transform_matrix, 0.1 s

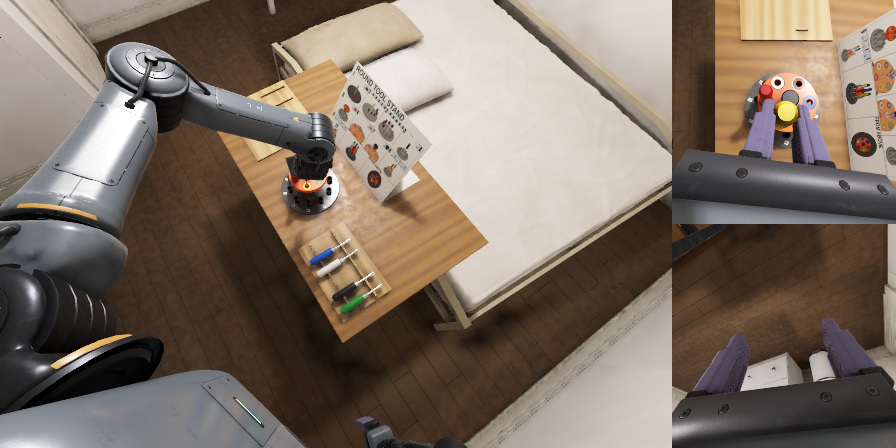R 63 -173 171, -20 15 -97, -60 -80 0, 80. L 522 408 292, 32 52 -79, 85 -52 0, 23. Base. Camera 204 34 1014, 29 22 -93, 61 -79 0
right matrix: 0.778 -0.596 -0.199 0.063 -0.577 -0.803 0.150 -0.173 -0.249 -0.002 -0.968 0.171; gripper: 0.080
left matrix: 0.414 0.852 0.321 0.522 0.674 -0.524 0.521 0.408 0.612 0.001 -0.791 0.292; gripper: 0.023
base: 0.000 0.000 0.000

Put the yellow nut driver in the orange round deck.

left matrix: 0.432 0.828 0.357 0.527 0.634 -0.560 0.533 0.411 0.642 -0.004 -0.767 0.280; gripper: 0.000
